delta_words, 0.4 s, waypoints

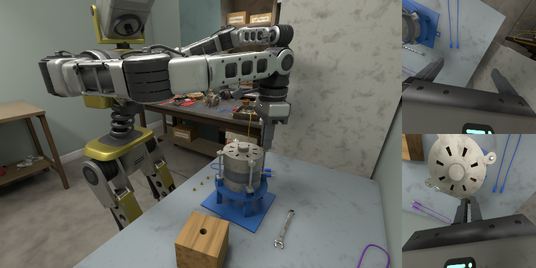R 174 235 484, 0 100 0, -2 0 100, 9. L 252 167 694, 0 100 0, 43 0 90, 110. Base. Camera 426, -1 39 92, 100 2 0

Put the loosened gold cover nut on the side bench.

R up 2 ccw 11 close 9 L right 0 B499500500
